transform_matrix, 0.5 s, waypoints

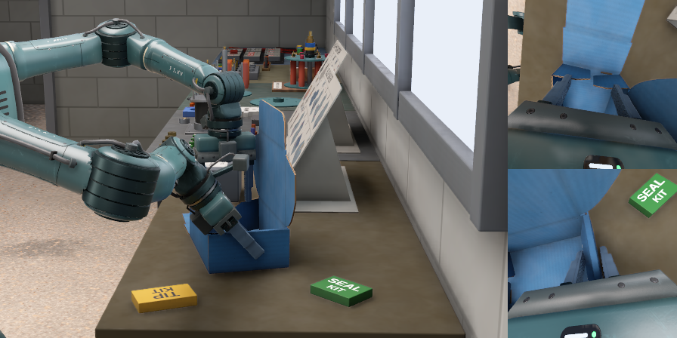R 533 -106 840, 65 0 -76, 1 -100 1, 29. L 522 94 877, 1 -1 -100, 100 -1 1, 74. Base. Camera 253 -1442 1305, 20 95 -23, 98 -21 0
right matrix: 0.763 0.007 0.647 0.533 0.010 -1.000 -0.001 -0.106 0.647 0.007 -0.763 0.840; gripper: 0.029
left matrix: 0.014 1.000 0.008 0.522 1.000 -0.014 -0.011 0.094 -0.011 0.009 -1.000 0.877; gripper: 0.074
base: 0.000 0.000 0.000

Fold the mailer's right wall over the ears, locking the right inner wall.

right matrix: 0.773 -0.006 0.635 0.536 0.020 -0.999 -0.034 -0.120 0.635 0.039 -0.772 0.831; gripper: 0.028
left matrix: 0.019 1.000 0.004 0.521 1.000 -0.019 -0.002 0.096 -0.002 0.004 -1.000 0.853; gripper: 0.075
